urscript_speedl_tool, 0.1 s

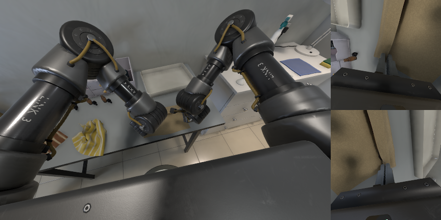R 97 534 368, -16 78 60, -19 -62 76, 2. L -115 534 317, -14 79 60, 19 61 -77, 7. Base. Head -11 55. Camera 559, 0 82 57, 100 0 0

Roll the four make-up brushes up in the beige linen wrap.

speedl(in_tool([0.000, 0.000, 0.000, 0.00, 0.00, 0.00]), a=5) # right
rq_move(216) # right
speedl(in_tool([0.000, 0.000, 0.000, 0.00, 0.00, 0.00]), a=5) # left
rq_move(216) # left
set_base([0.000, 0.000, 0.00])
set_head([0.00, 0.00])
